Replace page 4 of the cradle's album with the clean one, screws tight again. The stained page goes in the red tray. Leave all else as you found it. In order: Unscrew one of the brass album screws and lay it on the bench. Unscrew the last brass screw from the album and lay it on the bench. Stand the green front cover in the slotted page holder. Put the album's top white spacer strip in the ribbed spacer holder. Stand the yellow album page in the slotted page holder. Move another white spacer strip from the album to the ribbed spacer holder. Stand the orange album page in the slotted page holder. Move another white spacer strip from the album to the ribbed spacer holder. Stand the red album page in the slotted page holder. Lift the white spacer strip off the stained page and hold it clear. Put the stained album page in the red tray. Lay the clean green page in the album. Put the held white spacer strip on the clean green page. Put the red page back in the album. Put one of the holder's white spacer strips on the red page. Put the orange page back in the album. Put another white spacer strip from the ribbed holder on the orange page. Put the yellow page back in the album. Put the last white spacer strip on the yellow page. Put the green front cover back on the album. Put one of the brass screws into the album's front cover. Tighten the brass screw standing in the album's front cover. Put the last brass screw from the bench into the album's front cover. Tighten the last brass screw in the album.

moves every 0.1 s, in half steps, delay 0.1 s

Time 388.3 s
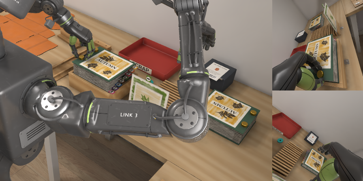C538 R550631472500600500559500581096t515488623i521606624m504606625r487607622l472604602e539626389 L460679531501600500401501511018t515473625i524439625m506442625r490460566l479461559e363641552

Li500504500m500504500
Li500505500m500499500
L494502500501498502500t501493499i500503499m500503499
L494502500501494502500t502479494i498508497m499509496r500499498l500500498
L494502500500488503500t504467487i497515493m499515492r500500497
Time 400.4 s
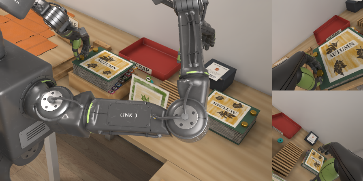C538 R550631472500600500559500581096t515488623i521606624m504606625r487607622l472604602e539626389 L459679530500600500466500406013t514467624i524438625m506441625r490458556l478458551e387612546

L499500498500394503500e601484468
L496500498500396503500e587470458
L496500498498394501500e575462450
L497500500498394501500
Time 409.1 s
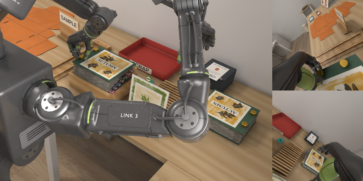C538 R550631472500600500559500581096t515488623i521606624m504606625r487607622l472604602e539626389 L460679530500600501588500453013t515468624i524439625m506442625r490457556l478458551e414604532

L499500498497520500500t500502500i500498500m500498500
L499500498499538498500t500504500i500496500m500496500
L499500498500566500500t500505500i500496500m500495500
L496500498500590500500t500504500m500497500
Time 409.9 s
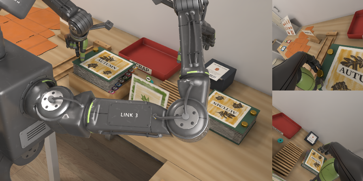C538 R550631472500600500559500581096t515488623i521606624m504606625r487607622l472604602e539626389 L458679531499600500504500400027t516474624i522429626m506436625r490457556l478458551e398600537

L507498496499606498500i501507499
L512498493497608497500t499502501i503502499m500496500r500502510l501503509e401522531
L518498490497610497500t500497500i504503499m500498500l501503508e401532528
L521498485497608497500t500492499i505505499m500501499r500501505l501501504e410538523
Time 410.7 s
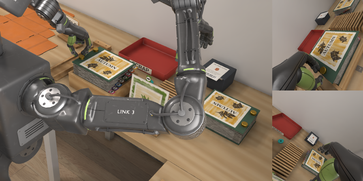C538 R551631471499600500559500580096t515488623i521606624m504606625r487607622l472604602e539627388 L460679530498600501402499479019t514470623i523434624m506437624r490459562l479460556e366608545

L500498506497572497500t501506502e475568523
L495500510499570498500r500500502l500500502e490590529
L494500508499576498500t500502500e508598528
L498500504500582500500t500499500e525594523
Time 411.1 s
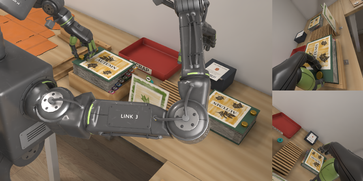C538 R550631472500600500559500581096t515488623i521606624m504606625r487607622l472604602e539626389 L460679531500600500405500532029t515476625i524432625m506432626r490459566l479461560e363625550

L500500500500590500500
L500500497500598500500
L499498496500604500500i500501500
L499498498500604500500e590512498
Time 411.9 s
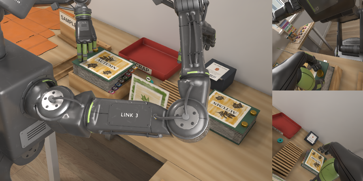C538 R551631472500600500559500581096t515488623i521606624m504606625r487607622l472604602e539626389 L460679531501600500480501598027t515474625i524433625m506432626r490459566l479461560e385637552

hold
hold
L499498498501498502500t500493500i500505500m500506500
L497498500501496502500
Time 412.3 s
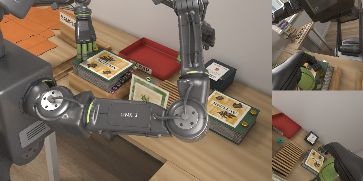C538 R550631472500600500559500581096t515488623i521606624m504606625r487607622l472604602e539626389 L460679531500600500479500598025t515473625i524434625m506433626r490459566l479461560e385637552

L497498500500496500500i500505500m500506500
Lt500494500i500506500m500506500
L497498500500496500500t500498499i500502499m500501499
L497500500500494500500t500493498i499503499m500503499r500500499l500500499
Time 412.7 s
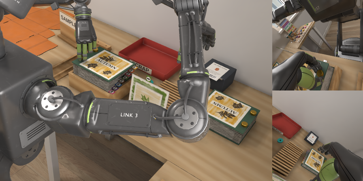C538 R550631472500600500559500581096t515488623i521606624m504606625r487607622l472604602e539626389 L460679531500600500477500597015t515468625i524438626m506439626r490459566l479461560e384637552

L497500500500482500500t501488496i498505498m500504497r500500497l500500497
L497498500500464500500t501486495i498507498m500506497l501500497
L497498500500434500500r500500497
L497500500502410499500t502486496i499508498r500500497l501499498e423480499
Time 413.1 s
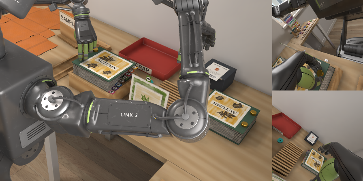C538 R550631472500600500559500581096t515488623i521606624m504606625r487607622l472604602e539626389 L460679531499600500458499591014t515467624i524438625m506440625r490459563l479461557e377636553

L497500500500400497500l501500498
L497500500499402498500i499507498r500500497l500500498e437460490
L499500498499410498500r500500497l500500498
L499500498499418498500
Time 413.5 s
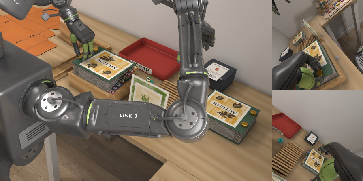C538 R550631472500600500559500581096t515488623i521606624m504606625r487607622l472604602e539626389 L460679531500600500409499542014t514467624i524438625m507440625r490460560l479460555e363628551

L497500497499422498500r500499497l500499498
L497500497498424501500e504450489
L499500498498422501500
L497500497500418500500t504486496r499499499l500499498
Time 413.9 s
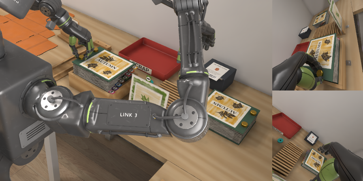C538 R550631472500600500559500581096t515488623i521606624m504606625r487607622l472604602e539626389 L460679531500600500401500486014t513467624i524438625m507440625r491459557l479459552e363619549

L499500496500412500500
L499500496498406501500t510486496r499499499e580464493
L499500496500398503500
L500500494500394503500
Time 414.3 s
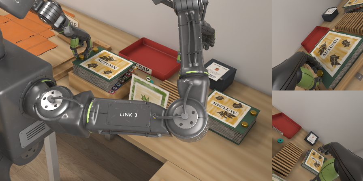C538 R550631472500600500559500581096t515488623i521606624m504606625r487607622l472604602e539626389 L459679531500600499430500428012t511466624i524438625m506441624r490458556l478459551e377613548

L502500496501394502500e612474474
L502500496501396502500t509487496i498508497m499504499r500499500
L503500497500396503500e595488467
L502500499498396501500e587466451
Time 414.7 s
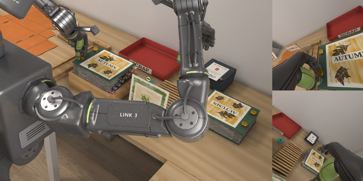C538 R550631472500600500559500581096t515488623i521606624m504606625r487607622l472604602e539626389 L459679530500600500509500400012t513466624i524437625m506442624r490457556l478459551e398609542

L502500499498394501500e576462447
L503500500498394501500t508486496i499509498m500501500
L501500502498394501500e555498467
L501500502498412501500
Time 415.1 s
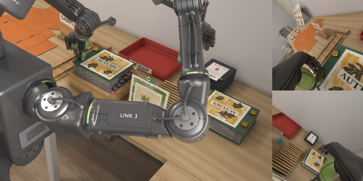C538 R550631471500600500559500581096t515488623i521606624m504606625r487607622l472604602e539626389 L460679530501600500569499428012t514466624i524437625m505442624r490457556l478459551e411604533

L501500502498450501500
hold
hold
hold
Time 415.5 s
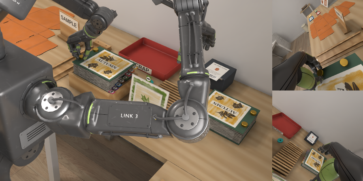C538 R550631472500600500559500581096t515488623i521606624m504606625r487607622l472604602e539626389 L460679530500600500588500452012t514466624i524437626m505442625r490457556l478459551e413605532

L498498501500500500500
hold
L498500501
hold
Lt506490497i498507498
L500500503498502501500t502497499i500502499m500501500
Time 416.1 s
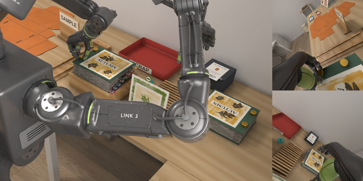C538 R550631472500600500559500581096t515488623i521606624m504606625r487607622l472604602e539626389 L460679530501600501588500452012t514466624i524437626m505442625r490457556l478459551e413604532

L500500503498506501500t500501500i500499500m500499500
L500500503498520501500t500503500i500496500m500496500
L498500501498540501500t501506500i500494500m500493500
L499500498498570501500t502507500m500491500r500500503l501502503
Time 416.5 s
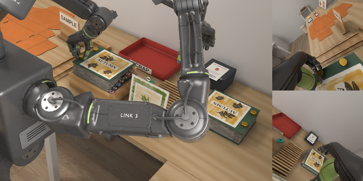C538 R550631472500600500559500581096t515488623i521606624m504606625r487607622l472604602e539626389 L460679531500600500583500444017t513469624i524435626m505439625r490457556l478459551e412604533

L497498497500594500500t502507500i500498500m501493500r500500504l500502505e461480509
L496498495500602500500t501507500m501497500r500504505l500501504
L495498497500602500500t500505500r500502505l500501505
L499500498500604500500r500500503e427494528
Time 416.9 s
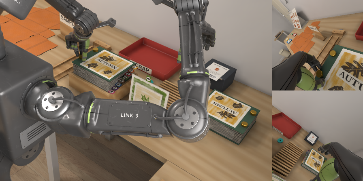C538 R550631472500600500559500581096t515488623i521606624m504606625r487607622l472604602e539626389 L460679530500600500530500404031t516476624i524429626m506432625r490459561l478460555e401601536

L502498499500604500500t499499500i500504499r500500504l501500504
L506498498499606498500t499492499i501508498m500502499r500500502l501500501e408512530
L510498494497606497500t499487498i502511498m500504499r500500498l501499498
L515498490499608496500t500487497m500504499
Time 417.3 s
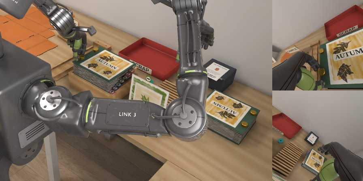C538 R549631473500600500559500581096t515488623i521606624m504606625r487607622l472604602e539626389 L457679532498600500457499410029t516473624i519427626m506433624r490459565l479461559e381603543

L520498483497608497500e411538522
L522500476496600498500i506509499m500502500r500500497l500500498e435526510
L524500470495592497500t499510503i506500500m501496502r500501503l500501503e454518504
L522502461492588496500i506497501r500502503l500501503e470524507
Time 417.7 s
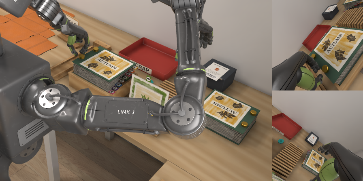C538 R550631473500600500559500581096t515488623i521606624m504606625r487607622l472604602e539627389 L459679532499600501405499467016t515466622i522434625m506436624r490459561l479460556e367608545

L506498492499576498500t500509502i503497500e472540513
L496498508499570498500t500504501i502499500r500500502l500500501e480564522
L493500511499572498500t500503500i501500500e496584527
L495500507499578498500t500501500i499500500e512596527
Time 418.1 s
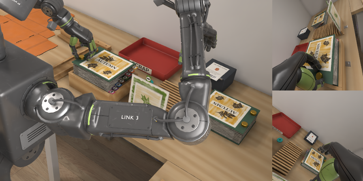C538 R551631471500600500559500581096t515488623i521606624m504606625r487607622l472604602e539626389 L460679530499600500401499514028t515475625i525432625m507433625r490461565l478461559e363620549

L498500501500584500500t500499500e531600524
L502498499500592500500t500498500
L500498497502600499500
L500498497502606499500
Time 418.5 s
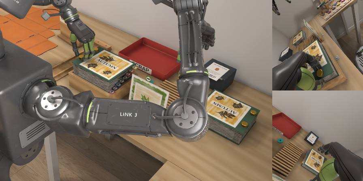C538 R550631472500600500559500581096t515488623i521606624m504606625r487607622l472604602e539626389 L460679531500600500436500577028t515475625i523432625m507433625r490460566l478461559e373636553

L499498498502602499500
L497498500500566500500e559502495
L497498500500526500500
hold
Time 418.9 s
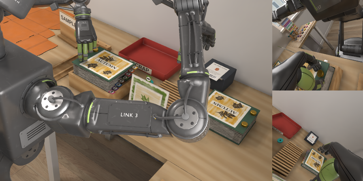C538 R551631472500600500559500581096t515488623i521606624m504606625r487607622l472604602e539626389 L460679531500600499480501598027t515474625i523432625m507433625r490460566l478461559e385638552

hold
hold
hold
L497498500t500495500i500504500m500505500
L497498500500498500500
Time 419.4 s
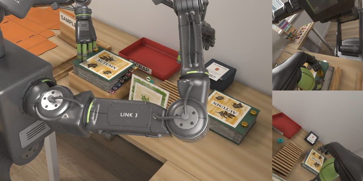C538 R550631472500600500559500581096t515488623i521606624m504606625r487607622l472604602e539626389 L460679531500600500480500598027t515474625i523432625m507433625r490460566l478461559e385638552

L497498500500496500500t500495500i500504500m500506500
L497498500502496499500t500495500i500504500m500506500
L497498500502496499500t500495500i500504500m500506500
L497498500500494500500t500499500i501500500m500502499
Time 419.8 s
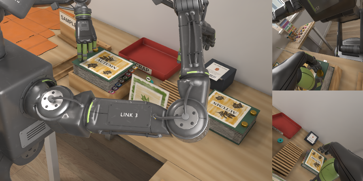C538 R550631472500600500559500581096t515488623i521606624m504606625r487607622l472604602e539626389 L460679531500600500477500597016t515469625i524436625m507439626r490460566l478461559e384638552

L496500501500482500500t500495498i500502499m499503498
L496500501500464500500t501490496i499504498m499505497r500500498l501499498
L496500501500434500500t502487495i499506498m499506497r500500497
L497498500500410500500t502488496l501499497e426480499
